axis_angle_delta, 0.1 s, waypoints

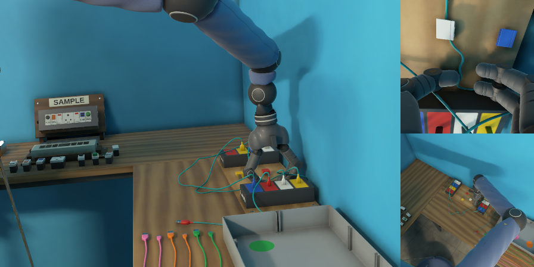R 871 -150 21, 9 -5 -100, 99 -6 9, 22, tips 0 -23 159, 15 22 160, -15 21 160. Base. Camera 340 -1481 537, 23 94 -24, 97 -25 -6

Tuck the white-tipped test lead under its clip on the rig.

position: 0.0 0.0 1.0; rotation: -0.54 0.84 -0.02 0.7; gripper: 2.2; thumb: 0.0 0.0 0.0; index: 0.0 0.0 0.0; middle: 0.0 0.0 0.0
base: 0.0 0.0 0.0
